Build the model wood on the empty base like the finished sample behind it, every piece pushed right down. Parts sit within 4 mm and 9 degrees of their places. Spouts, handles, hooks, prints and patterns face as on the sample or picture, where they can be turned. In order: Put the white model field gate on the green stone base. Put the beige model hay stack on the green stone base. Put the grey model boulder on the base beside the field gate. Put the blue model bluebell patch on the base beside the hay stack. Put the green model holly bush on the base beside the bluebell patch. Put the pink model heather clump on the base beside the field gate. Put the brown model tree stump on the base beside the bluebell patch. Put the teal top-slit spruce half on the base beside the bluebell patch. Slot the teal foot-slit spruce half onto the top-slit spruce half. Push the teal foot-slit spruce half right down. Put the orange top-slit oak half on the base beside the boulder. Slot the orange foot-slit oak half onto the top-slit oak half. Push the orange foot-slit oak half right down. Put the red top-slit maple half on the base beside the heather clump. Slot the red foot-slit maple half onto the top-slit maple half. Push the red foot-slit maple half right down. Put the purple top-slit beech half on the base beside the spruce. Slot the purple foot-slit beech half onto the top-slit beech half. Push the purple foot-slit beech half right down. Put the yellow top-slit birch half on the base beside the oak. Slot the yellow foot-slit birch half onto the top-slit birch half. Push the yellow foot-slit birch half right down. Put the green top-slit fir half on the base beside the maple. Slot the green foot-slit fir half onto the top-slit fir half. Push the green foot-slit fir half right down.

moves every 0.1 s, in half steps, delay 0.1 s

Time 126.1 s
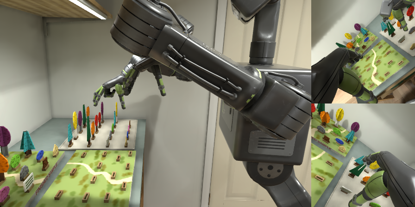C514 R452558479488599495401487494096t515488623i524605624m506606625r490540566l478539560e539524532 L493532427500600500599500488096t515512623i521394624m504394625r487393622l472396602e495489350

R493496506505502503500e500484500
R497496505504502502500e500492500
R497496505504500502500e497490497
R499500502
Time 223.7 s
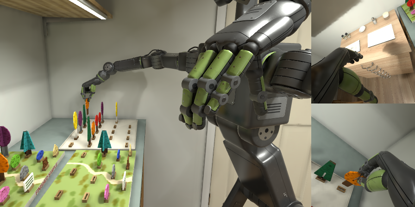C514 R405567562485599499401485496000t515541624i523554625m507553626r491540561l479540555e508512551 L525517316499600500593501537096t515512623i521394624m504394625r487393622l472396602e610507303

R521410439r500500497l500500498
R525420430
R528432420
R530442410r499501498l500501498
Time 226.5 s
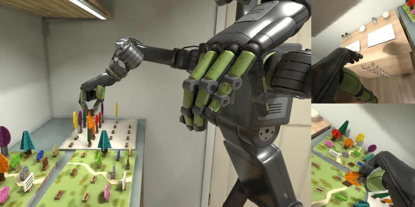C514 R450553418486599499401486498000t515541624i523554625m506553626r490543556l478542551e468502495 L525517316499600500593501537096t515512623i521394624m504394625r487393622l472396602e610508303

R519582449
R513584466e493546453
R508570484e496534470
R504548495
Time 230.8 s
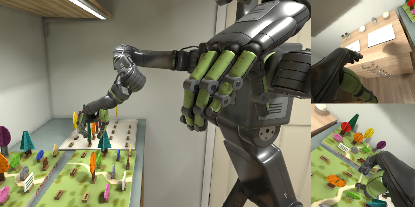C514 R449565422486599500401486496026t515526624i523567625m507568625r490541563l478540557e468507499 L525517316499600500593501537096t515512623i521394624m504394625r487393622l472396602e611507303

R471484610r500500502
R471490610r500500502l500500501e550496616
R474496609e559500606
R474500609e568506606
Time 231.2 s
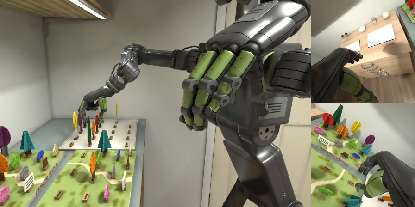C514 R443563446486599500401486496026t515526624i523567625m507568625r490540565l478540559e479507523 L525517316499600500593501537096t515512623i521394624m504394625r487393622l472396602e611508303

R472498608498500499500
R471498610l501499501
R471502610
R471502610
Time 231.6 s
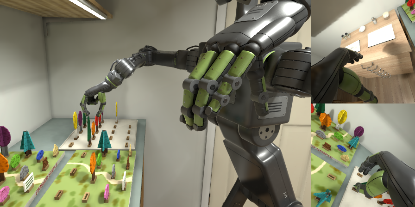C514 R437563470486599499401486496026t515526624i523567625m507568625r490540566l479539559e496509542 L525517316499600500593501537096t515512623i521394624m504394625r487393622l472396602e611507303

R472506608
R473516606
R475528603499498502500
R478546591
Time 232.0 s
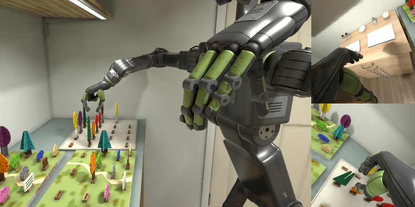C514 R431567493486599499401486495026t515526624i523567625m507568625r490540566l479539560e511511552 L525517316499600500593501537096t515512623i521394624m504394625r487393622l472396602e611507303

R481560575e529510513
R488558545e507510503
R495546520
R500524504
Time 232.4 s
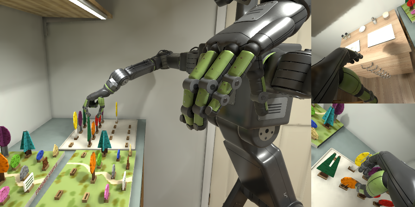C514 R428579504486599499401486495026t515526624i523567625m507568625r490540566l479539560e515513553 L525517316499600500593501537096t515512623i521394624m504394625r487393622l472396602e610508303

R503508499
hold
hold
hold
hold
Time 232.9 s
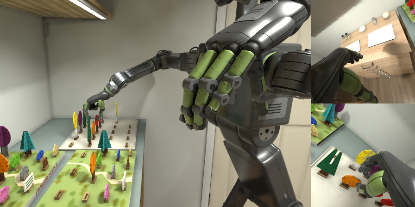C514 R428580504486599499401486495026t515526624i523567625m507568625r490540566l479539560e514513553 L525517316499600500593501537096t515512623i521394624m504394625r487393622l472396602e610508303

R501498498
R502498496
hold
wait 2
R498508499t500505500i500497500m500495500
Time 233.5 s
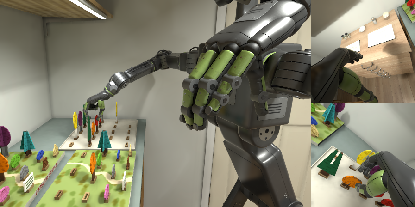C514 R428580503486599499401486495026t515526624i523567625m507568625r490540566l479539560e514513553 L525517316499600500593501537096t515512623i521394624m504394625r487393622l472396602e610508303

R496520498
R496526498t500505500i500497500m500495500
R500524500t500504500i500497500m500495500
R502516501t500504500i500497500m500495500
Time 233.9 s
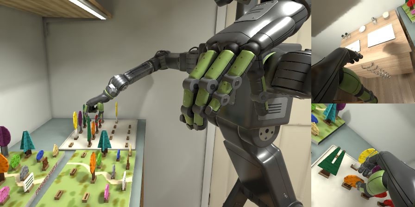C514 R427584503486599499401486495017t515531624i523564625m507563625r490540566l479539560e512513552 L525517316499600500593501537096t515512623i521394624m504394625r487393622l472396602e610508303

R502510501t500504500i500497500m500495500
Rt500504500i500497500m500495500
R502502501t500504500i500497500m500495500
Rt500504500i500497500m500495500
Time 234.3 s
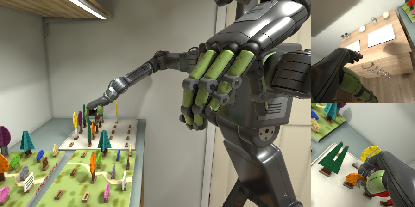C514 R427587503486599499401486495008t515536624i523561625m507556625r490540566l479539560e511514552 L525517316499600500593501537096t515512623i521394624m504394625r487393622l472396602e610508303

Rt500505500i500496501m500495500
Rt500500499m499500500
R500494500t500499499i500495500
R500480500i500493499
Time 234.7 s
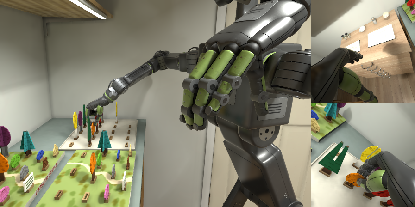C514 R427587503486599499401486495003t515538625i524557626m506554626r490540566l479539560e511513552 L525517316499600500593501537096t515512623i521394624m504394625r487393622l472396602e610508303

R501458498500496500500t501510497i499495498m500494497
R504430495500486500500t503526490i498490495m499486493r500500498l500500498
R506408487500476500500t505539480i496485492m499480489r500500497
R509398476500470500500t506540477i496481490m498480488l501500497
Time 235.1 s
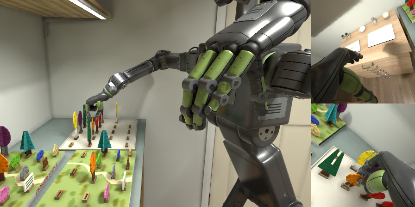C514 R427576502486599498402486488000t515540624i524554625m505553625r490540565l479539559e516512554 L525517316499600500593501537096t515512623i521394624m504394625r487393622l472396602e610508303

R512398464500466500500i496480490r500500497l501501497
R515406448500462500500i497479489m499481488r500500497
R518420433500462500500t504538477l500500498
R520436423501462498500r500500497l500500498
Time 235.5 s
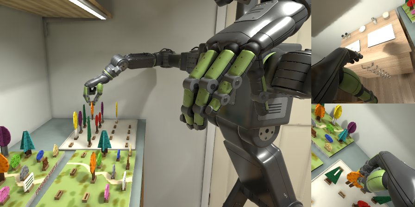C514 R430556493487599495408486464000t517541624i523554625m507552625r490540561l479540555e515511554 L525517316499600500593501537096t515512623i521394624m504394625r487393622l472396602e610508303

R523448416501460498500i495481490l500500498
R527460413500460500500
R526470411498462499500r500501498l500501498
R526480411498462499500
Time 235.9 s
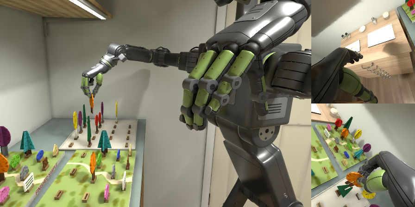C514 R434546475489599492422487439000t516541624i523554625m506552625r490540559l479540553e506510549 L525517316499600500593501537096t515512623i521394624m504394625r487393622l472396602e610508303

R526486411500462500500e451486467
R527492409500462500500t503538478i496480490r499501499l500501499e449484463
R526494406498462499500e448486461
R527500407498462499500
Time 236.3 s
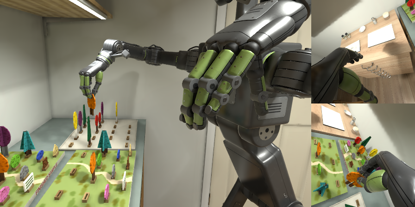C514 R440543455493599490442487419000t516541624i522554625m506552625r490541557l478541552e495507542 L525517316499600500593501537096t515512623i521394624m504394625r487393622l472396602e610508303

R528498405500462500500r500501499
R529498403500462500500
R527500402498462499500
R528504401498464499500e446494427
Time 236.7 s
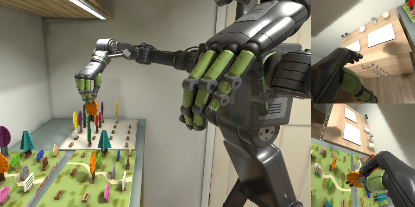C514 R445543433496599488467487406000t516541624i522554625m506552625r490542556l478541551e482506529 L525517316499600500593501537096t515512623i521394624m504394625r487393622l472396602e610508303

R529512399500464500500
R528526405499466502500
R524540419497470501500
R516546450498478499500
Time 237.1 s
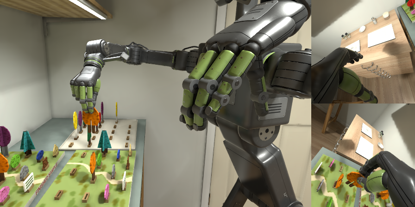C514 R451548412500599487493487401000t516541624i522554625m506552625r490542556l478541551e473508512 L525517316499600500593501537096t515512623i521394624m504394625r487393622l472396602e610508303

R507542479498486499500t502538478r500501499
R503524497
R503506503499498502500
hold
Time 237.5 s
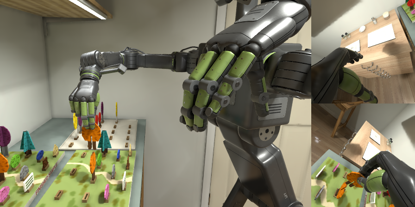C514 R452555407501599487502487401000t516541624i522554625m506552625r490543556l478541551e471512509 L525517316499600500593501537096t515512623i521394624m504394625r487393622l472396602e611508303

R501498503
hold
hold
hold
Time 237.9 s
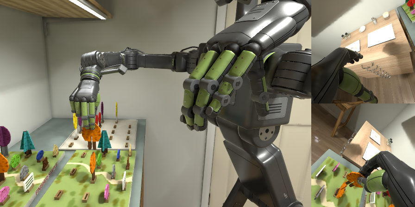C514 R452555407501599487502487401000t516541624i522554625m506552625r490543556l478541551e471512509 L525517316499600500593501537096t515512623i521394624m504394625r487393622l472396602e611508303

R500498504
hold
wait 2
R504504506502494501500
R505510509503490503500t501537478i497480490
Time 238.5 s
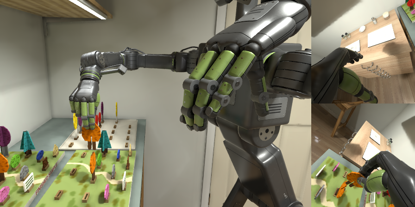C514 R452555407501599487502487401000t516541624i522554625m506552625r490543556l478541551e471512509 L525517316499600500593501537096t515512623i521394624m504394625r487393622l472396602e611508303

R504512506501492503500
R503512503e498496499
R501512503i496483492e499496497
R501514503e499506497
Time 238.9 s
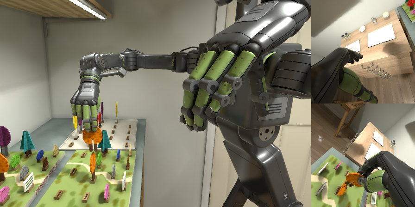C514 R452559408500599488507488401000t514541623i525553625m506553626r490543556l478541551e471512509 L525517316499600500593501537096t515512623i521394624m504394625r487393622l472396602e610508303

R501520503
R501526503t503537478i497482491m498479487
R501536503
R501550503i498481490
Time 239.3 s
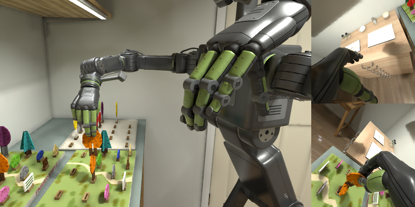C514 R452562408500599488507488401000t514541623i520554625m506553625r490543556l478541551e471515509 L525517316499600500593501537096t515512623i521394624m504394625r487393622l472396602e610508303

R501556503i499479489
R501554503
R502542505i498481491
R502528505i496485493
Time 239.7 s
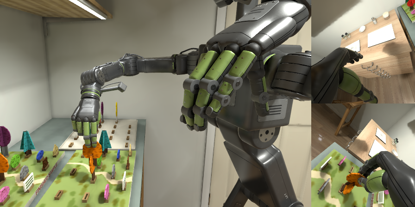C514 R452572408500599488507488401000t514541623i524553624m506553625r490543556l478541551e471520508 L525517316499600500593501537096t515512623i521394624m504394625r487393622l472396602e610508303

hold
R503510503i497482491m498479486
R503506503
hold
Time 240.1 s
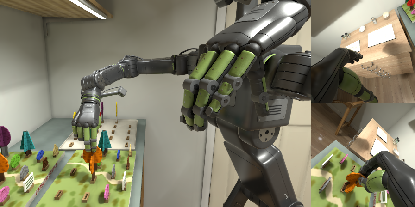C514 R452575408500599488507488401000t514541623i525553625m506553626r490543556l478541551e471520508 L525517316499600500593501537096t515512623i521394624m504394625r487393622l472396602e610508303

Rt502529485i495489495m498483490
R503502503t501511496i496497499m499493497
R503498503t501499500i499502500m499500500
Rt501497500i500504500m499502500
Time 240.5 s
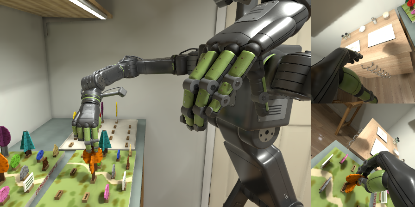C514 R452575408500599488507488401000t513540624i525553625m507555626r490543556l478541551e471520508 L525517316499600500593501537096t515512623i521394624m504394625r487393622l472396602e610508303

R501496503t500496500i501505500m500504500
R501484503t501487500i501514500m500514499r500498504l500499502
R500472504t501487501i499511501l501498505
R499470513497500505500t501491501m500508500r500498507l500499504
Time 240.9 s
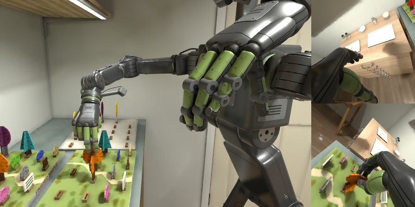C514 R452573408500599488507488401016t514532624i526562625m506563625r490542557l478541552e471519508 L525517316499600500593501537096t515512623i521394624m504394625r487393622l472396602e610508303

R495476520498502510500i498502500r500500504e508484521
R492484523497502512500m500499500r500500502l500500502e509484524
R492494523495502511500i499500500r500500502
R497502516497500507500
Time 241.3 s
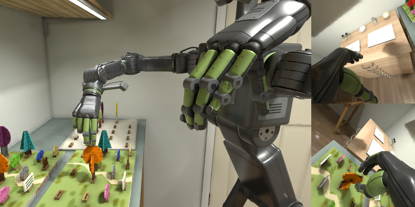C514 R451569411493599486507487401027t515526625i524567625m506568625r490541562l478540556e473517513 L525517316499600500593501537096t515512623i521394624m504394625r487393622l472396602e610508303

Rr500500502l500500502
R501498503r500500502
hold
Rl501500501
R501504503
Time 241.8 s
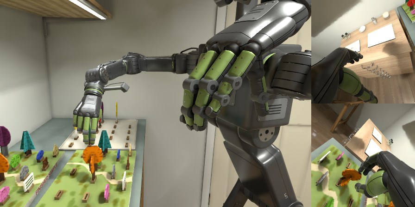C514 R450569412491598485507486401027t515526625i524567625m506568625r490541565l478540558e474517514 L525517316499600500593501537096t515512623i521394624m504394625r487393622l472396602e610508303

R500510504500502500500
R503518503500506500500r500499501l500499501
R503522503500510500500
R505532504503514499500
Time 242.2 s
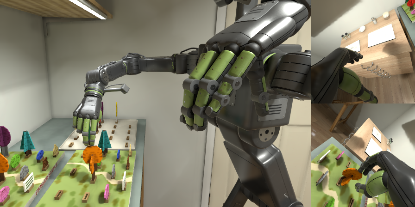C514 R450571412490598485505485401026t515526625i524567625m506568625r490540566l479539559e474518514 L525517316499600500593501537096t515512623i521394624m504394625r487393622l472396602e610508303

R503534503503516499500
R503532503502514501500i500501501
R503530503500512500500
R502522505500508500500
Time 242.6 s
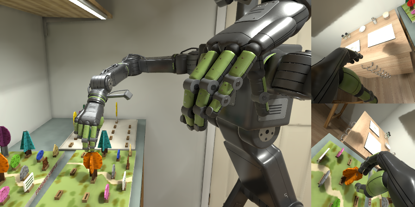C514 R450576413489598486494486401026t515526625i524567625m506568625r490540566l479539560e474519515 L525517316499600500593501537096t515512623i521394624m504394625r487393622l472396602e610508303

R504514506503504499500
Ri500503501
hold
hold
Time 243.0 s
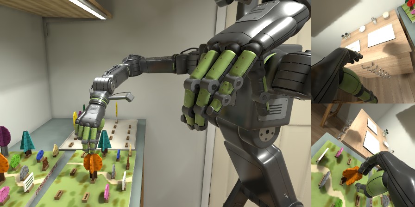C514 R451577412489598486492485402026t515526625i523566625m506568625r490540566l479539560e474519515 L525517316499600500593501537096t515512623i521394624m504394625r487393622l472396602e610508303

R500506504i501503501
R500498504
R500488504i501503500
R501478503
R501474503i500500499
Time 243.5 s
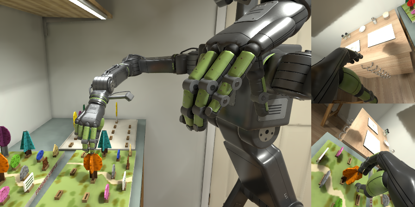C514 R450575413489599487492486401028t515526625i524569626m506568625r490540566l479539560e474518515 L525517316499600500593501537096t515512623i521394624m504394625r487393622l472396602e610508303

R503476503i500498500
hold
R502494501
hold
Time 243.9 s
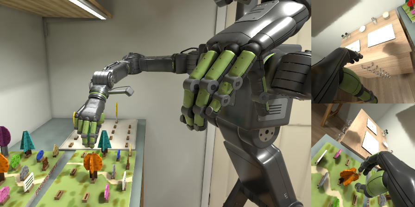C514 R451572413489599487491486401027t515526625i524567626m506568625r490540566l479539560e474517515 L525517316499600500593501537096t515512623i521394624m504394625r487393622l472396602e610508303

hold
Re499492497
Re497478497
Re495468496
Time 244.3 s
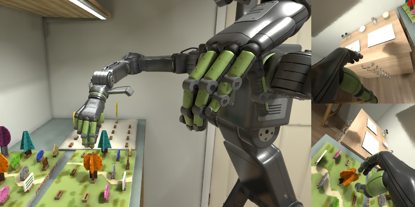C514 R450571413489599487492486401027t515526625i524567626m506568625r490540566l479539560e474515515 L525516316499600500593501537096t515512623i521394624m504394625r487393622l472396602e611507303

Re495472496
R501496503e498470495 Le500498500
Re498478495
hold
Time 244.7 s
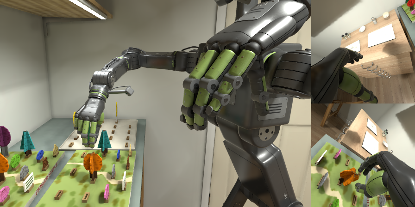C514 R450572413489599487492486401027t515526625i524567626m506568625r490540566l479539560e473509514 L525517316499600500593501537096t515512623i521394624m504394625r487393622l472396602e611508303

hold
R500482515500504500500
R496466533502512501500
R488464565501522503500
